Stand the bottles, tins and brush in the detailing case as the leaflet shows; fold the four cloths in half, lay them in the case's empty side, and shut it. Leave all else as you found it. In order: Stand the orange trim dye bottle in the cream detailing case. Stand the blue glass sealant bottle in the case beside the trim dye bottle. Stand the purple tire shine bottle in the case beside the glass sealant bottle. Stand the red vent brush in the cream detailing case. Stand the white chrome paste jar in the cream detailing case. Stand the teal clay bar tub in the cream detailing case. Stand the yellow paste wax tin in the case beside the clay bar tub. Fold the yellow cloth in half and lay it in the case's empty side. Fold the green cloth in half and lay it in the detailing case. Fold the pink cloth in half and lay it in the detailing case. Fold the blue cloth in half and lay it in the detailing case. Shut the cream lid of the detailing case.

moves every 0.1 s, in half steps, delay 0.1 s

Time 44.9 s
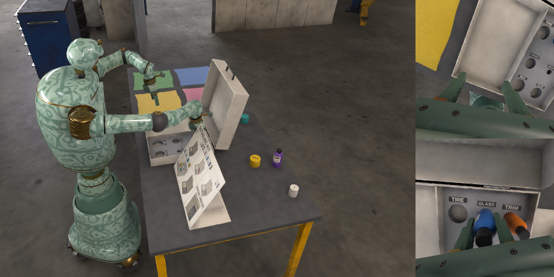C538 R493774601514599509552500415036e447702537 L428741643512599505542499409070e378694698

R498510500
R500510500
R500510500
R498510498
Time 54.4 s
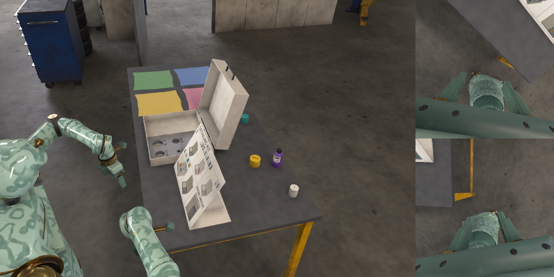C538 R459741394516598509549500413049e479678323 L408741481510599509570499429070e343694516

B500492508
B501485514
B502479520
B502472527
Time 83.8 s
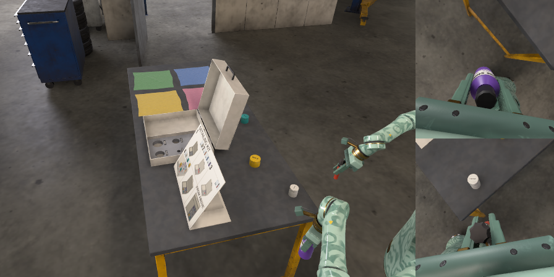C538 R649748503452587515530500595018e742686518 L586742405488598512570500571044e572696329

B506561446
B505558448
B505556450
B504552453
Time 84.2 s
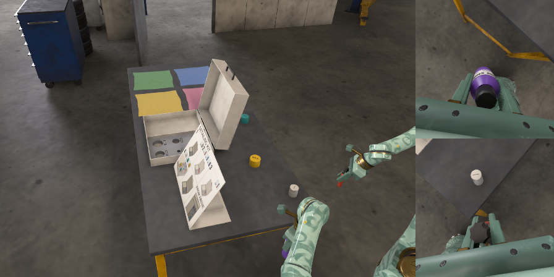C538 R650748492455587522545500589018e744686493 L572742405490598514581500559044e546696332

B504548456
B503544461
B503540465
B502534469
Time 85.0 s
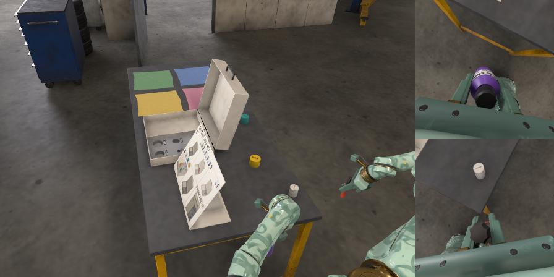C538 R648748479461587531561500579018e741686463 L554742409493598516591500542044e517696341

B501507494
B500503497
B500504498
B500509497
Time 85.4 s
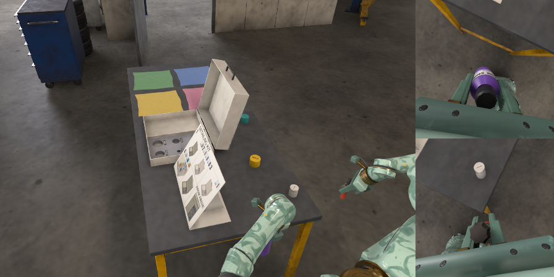C538 R648748478461587531563500578018e740686461 L553742409493598516591500541044e515696342

B500514495
B500519492
B500524490
B500529488
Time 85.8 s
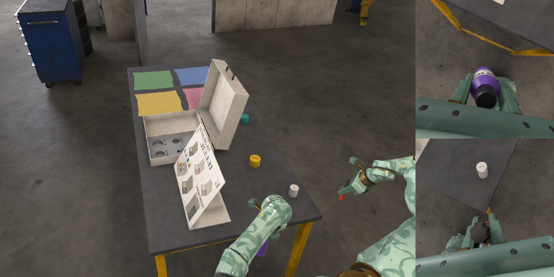C538 R645748475462587532564500577018e737686457 L549742408493598516592500539044e510696341

B501534487
B501538485
B501542483
B501546482
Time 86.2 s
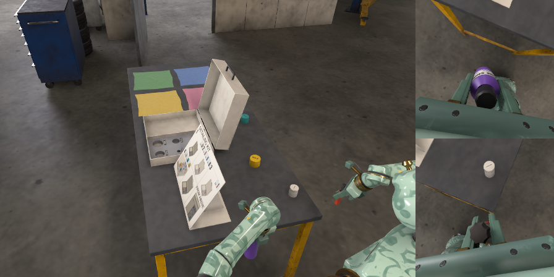C538 R636748468463587533567500574018e726686445 L537742405494598516594500535044e494696340

B501549481
B501552479
B501556477
B501558477
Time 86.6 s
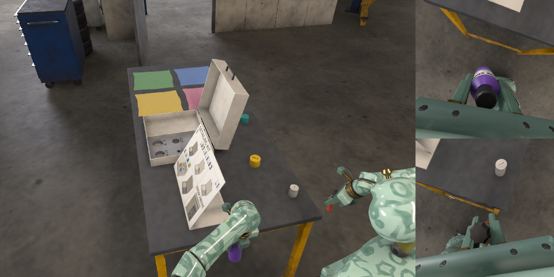C538 R626748460465587535571500571018e716686434 L524742402495598517595500530044e479696340

B501560476
B502562476
B502563475
B502564474
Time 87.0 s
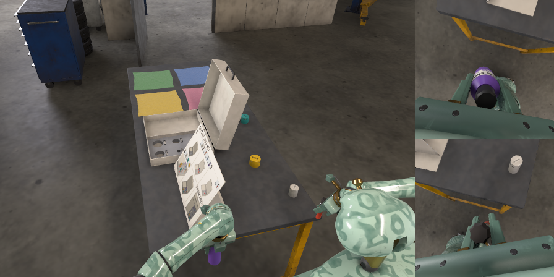C538 R611748450467587538576500565018e699686418 L506742400496598517597500524044e457696341

B502565474
B502565474
B501565474
B501565475
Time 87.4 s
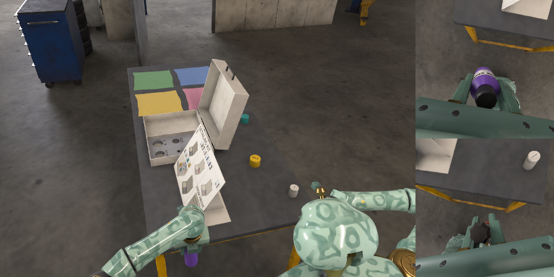C538 R592748440471587540581500559018e675686398 L483742399497598517599500515044e426696344

B502564475
B502562475
B502560476
B501559477
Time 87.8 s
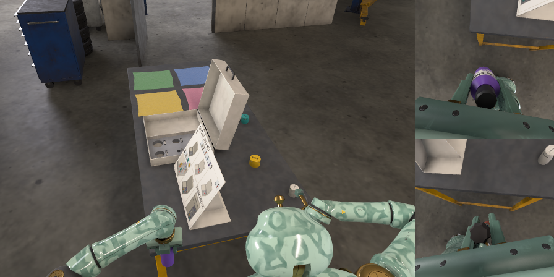C538 R575748432474587542585500553018e655686384 L463742399499598517600500508044e402696349

B501556478
B501553479
B501550480
B501547481
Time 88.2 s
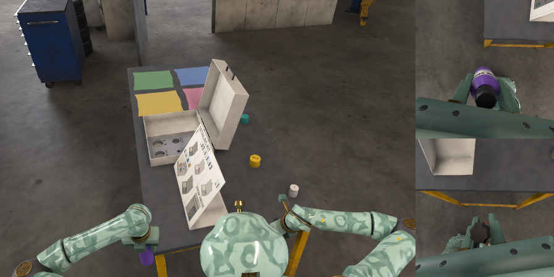C538 R561748427476587544588500548018e641686376 L447742400500598518600500502044e387696353

B501543483
B501539484
B501534486
B500530488
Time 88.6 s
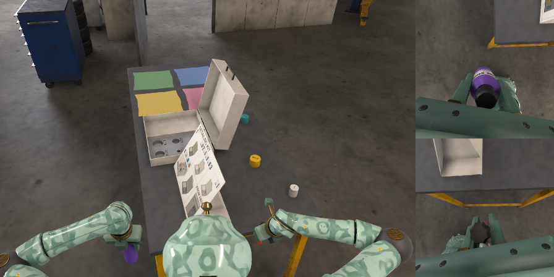C538 R549748423479587545590500543018e626686368 L434742402501598518600500497044e371696358

B500526490
B500521492
B500516494
B500511496
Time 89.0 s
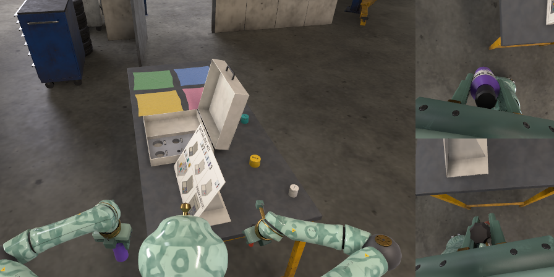C538 R540748420480587546592500540018e615686363 L425742404501598517600500494044e360696362

B500506497
B500503498
B500505496
B500510492
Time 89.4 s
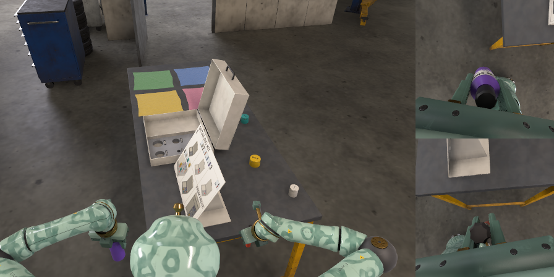C538 R539748420480587546592500539018e613686362 L423742404501598517600500493044e359696362

B500515486
B500520481
B501526477
B501531473
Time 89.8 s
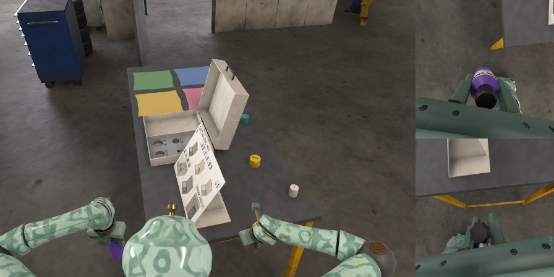C538 R538748418482587547593500536018e610686357 L421742406502598517599500489044e355696367

B501536469
B501540465
B501544461
B501547457
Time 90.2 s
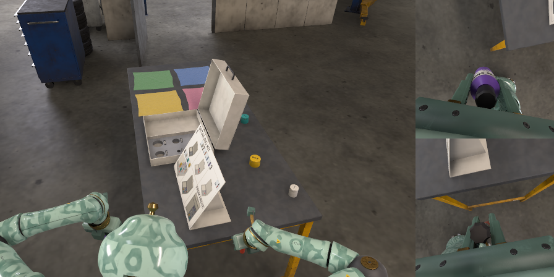C538 R532748412487587548597500526018e595686343 L415742413504598517598500479044e344696383

B501551454
B502554452
B502557450
B503559447
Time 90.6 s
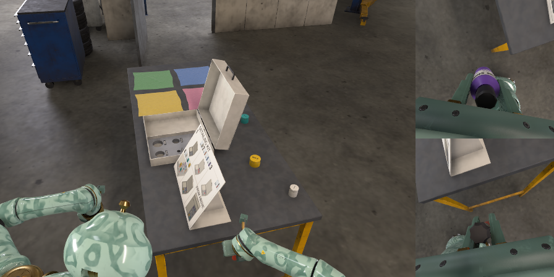C538 R524748405494587550599500513018e577686328 L408742422506598517594500466044e333696403

B503560447
B502562445
B502564443
B503564443
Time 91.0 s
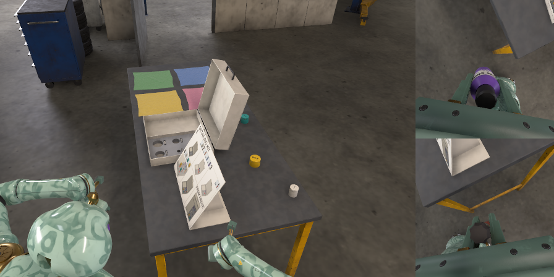C538 R515748400500587550600500499018e560686317 L403742433508598515588500453044e327696421

B503565443
B503564444
B503563444
B502561446
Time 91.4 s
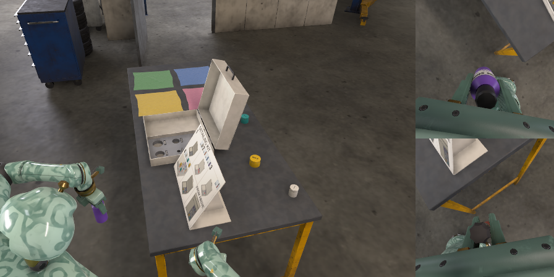C538 R503748395509587549598500482018e533686306 L398742446511598514579500439044e321696447

B502559447
B502557450
B502555451
B502552454
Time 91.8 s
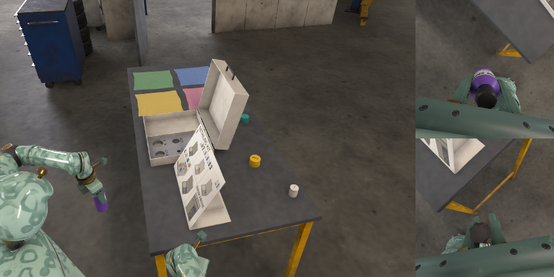C538 R490748392517587547594500465018e501686299 L395742461513598512568500426044e320696478

B502548457
B501545460
B501540464
B501536468
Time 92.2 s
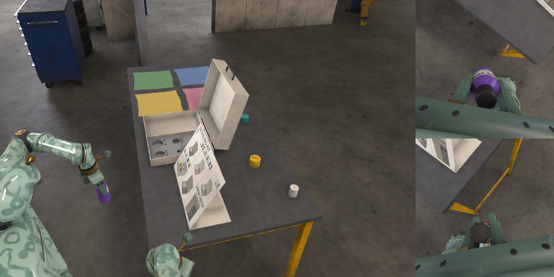C538 R481748392523587544589500454018e481686298 L395742471514598510558500418044e322696497

B501531472
B500527476
B500521481
B500516486
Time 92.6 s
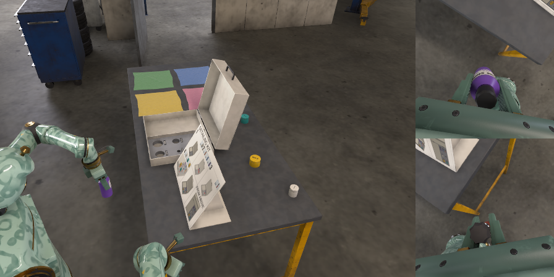C538 R476748392526587542585500448018e471686298 L396742477515598509552500414044e325696506

B500511490
B500506495
B501503498
B502506499
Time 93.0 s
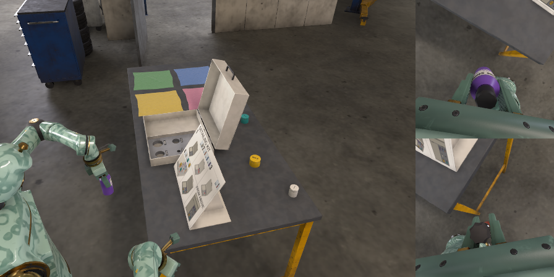C538 R473748392527587542583500445018e466686299 L396742480515598508549500413044e326696511

B504511497
B507518495
B510523493
B512529492
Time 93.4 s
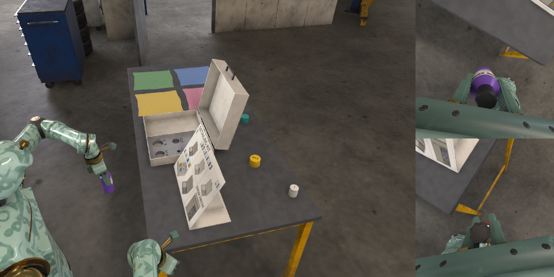C538 R472748396528587542583500444018e463686304 L396742485515598509548500412044e326696519

B514534490
B517540488
B519544487
B521548486
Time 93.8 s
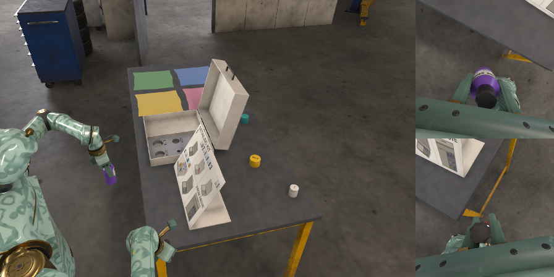C538 R469748409529587541581500441018e457686318 L396742500516598508545500411044e327696537

B522552485
B524556484
B526560483
B527563482
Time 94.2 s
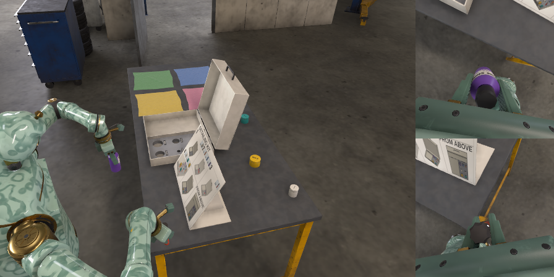C538 R467748424531587539579500438018e452686332 L397742518516598507542500409044e329696555

B528565481
B529567480
B529568480
B529569480
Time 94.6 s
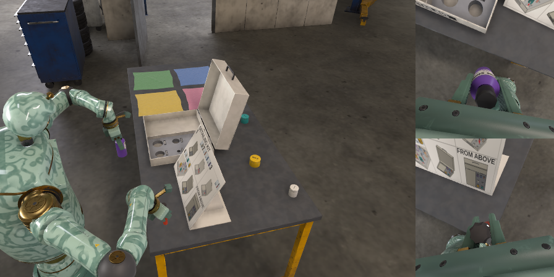C538 R463748450533587537575500434018e442686362 L400742548516598506536500407044e335696593

B530569480
B530570480
B530570480
B529568480
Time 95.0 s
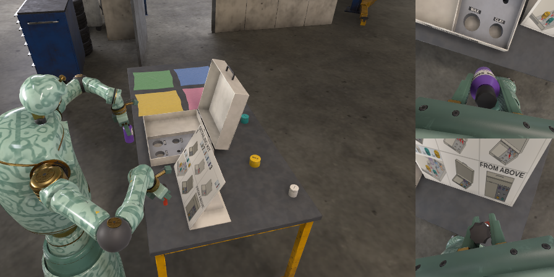C538 R462748475535587535571500429018e435686387 L404742576517598505531500405044e342696625

B529567480
B527563482
B526561483
B525559483
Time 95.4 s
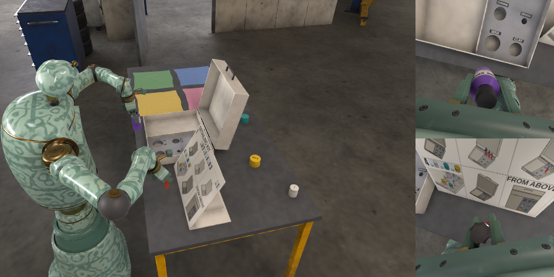C538 R461748495537587533567500426018e431686406 L409742600517598504526500403044e348696647

B524556483
B522551485
B520547487
B518542488
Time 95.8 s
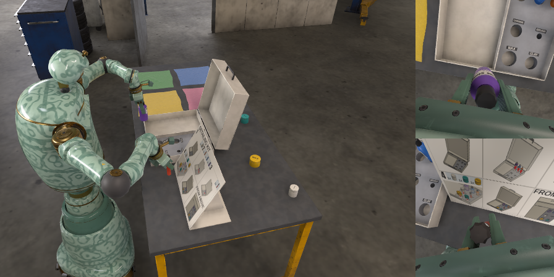C538 R462748517539587531563500422018e427686432 L415742624517598503521500402044e358696677

B516538489
B514533490
B511527492
B509521494
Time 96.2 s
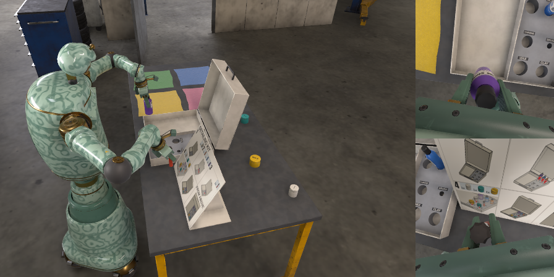C538 R463748530540587530561500420018e425686445 L420742638517598503518500402044e364696692

B507516496
B504510497
hold
hold
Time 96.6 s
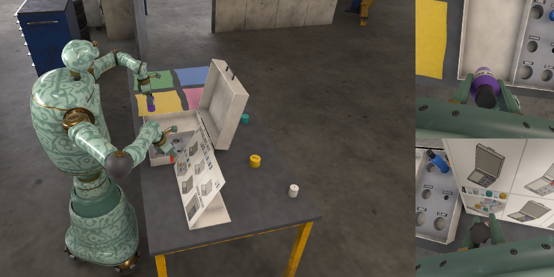C538 R464748535540587530560500420018e425686449 L421742644517598503516500401044e366696697

hold
hold
hold
hold
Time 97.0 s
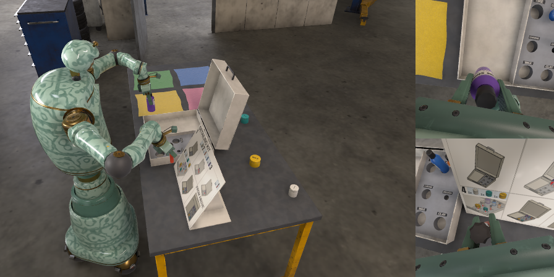C538 R464748534540587530560500420018e425686449 L421742643517598503516500401044e366696696

hold
L511500494500502500500
L527504489500506500500
L551510480500514500500
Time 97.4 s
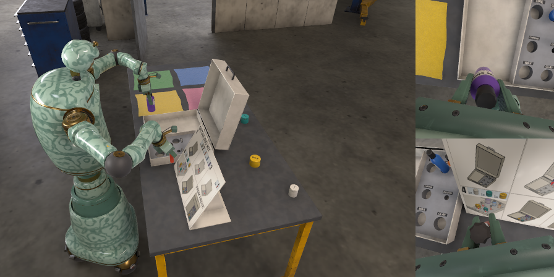C538 R464748534540587530560500420018e425686449 L423742642517598503515500401044e368696695

L572514470500518500500
L583518464500520500500
L587518465500522498500
L589518463500522498500
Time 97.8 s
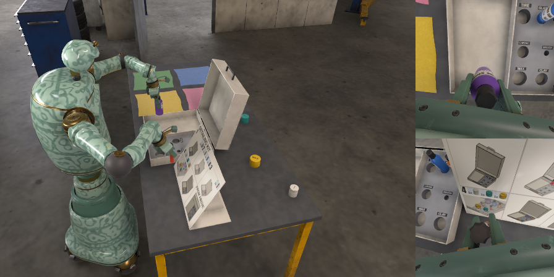C538 R464748534540587530560500420018e425686449 L438746636517599500502500400044e382701688

L589518463500522498500
L589518463500522498500
L589516463500522498500
L589518463500522498500
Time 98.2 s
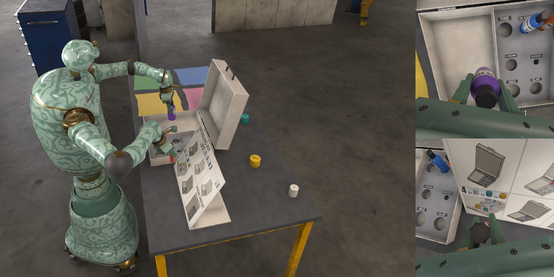C538 R464748534540587530560500420018e425686449 L457750629517599498486500401044e396705676

L587520463500522498500
L585528462500524498500
L581534464498524498500
L572542466498520498500
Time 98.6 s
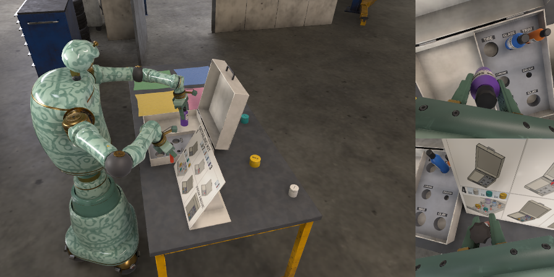C538 R464748534540587530560500420018e425686449 L476756621516599495470500405044e407709659

L561546472500516498500
L541540480500510498500
L523528488500506498500
L511512496
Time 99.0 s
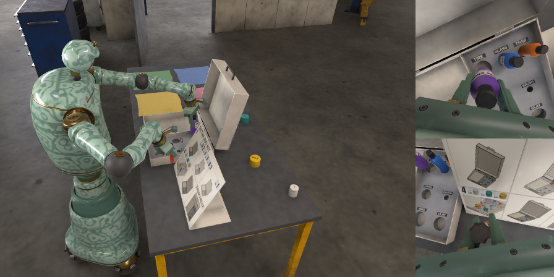C538 R464748534540587530560500420018e425686449 L487765616515599493460499408044e412711647

hold
hold
L500496500500500498500
hold
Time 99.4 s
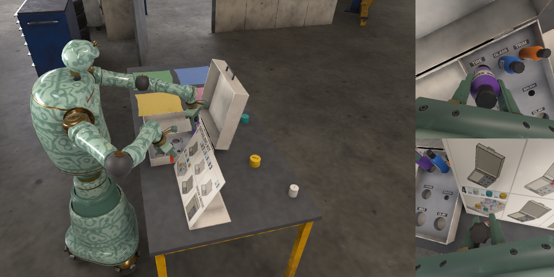C538 R464748534540587530560500420018e425686449 L488766616516599493460500409044e412711646

L498498502
L498502502
L500504500
L500506500
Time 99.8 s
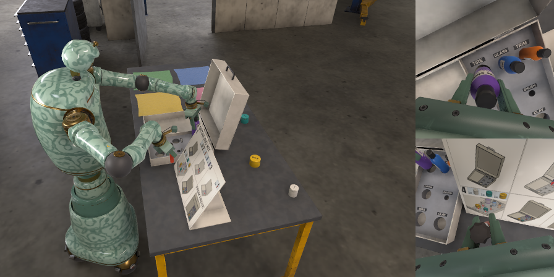C538 R464748534540587530560500420018e425686449 L488766616516598493460500409044e412711646

L500508500
L500510502
L500510500
L500508500
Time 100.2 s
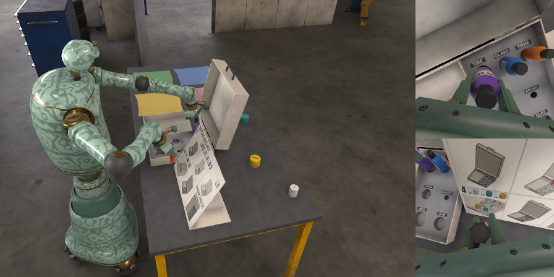C538 R464748534540587530560500420018e425686449 L488769616516598493460500409044e412712645

L500508500
L498510500
L498510500
L500508500
